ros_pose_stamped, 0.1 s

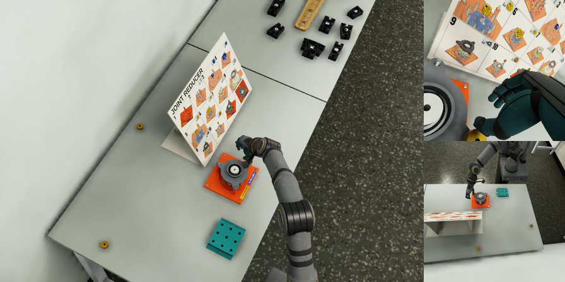R 437 -420 81, 0 0 -100, 82 -57 0, 30, tips 17 20 104, 17 63 105, 3 63 105. Base. Camera 212 411 1598, 20 -47 -86, -89 -46 4
pose: {position: {x: 0.4370, y: -0.4204, z: 0.0810}, orientation: {x: 0.886, y: 0.463, z: 0.002, w: 0.001}}
gripper: {position: 0.0299}
thumb: {thumb_x: 0.0175, thumb_y: 0.0202, thumb_z: 0.1037}
index: {index_x: 0.0175, index_y: 0.0627, index_z: 0.1048}
middle: {middle_x: 0.0032, middle_y: 0.0625, middle_z: 0.1051}
base: {forward: 0.0000, left: 0.0000, turn_left: 0.000}

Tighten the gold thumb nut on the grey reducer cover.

pose: {position: {x: 0.4167, y: -0.4252, z: 0.0794}, orientation: {x: 0.886, y: 0.464, z: 0.002, w: 0.001}}
gripper: {position: 0.0306}
thumb: {thumb_x: 0.0108, thumb_y: 0.0191, thumb_z: 0.1042}
index: {index_x: 0.0174, index_y: 0.0628, index_z: 0.1048}
middle: {middle_x: 0.0033, middle_y: 0.0619, middle_z: 0.1050}
base: {forward: -0.0001, left: 0.0000, turn_left: 0.000}
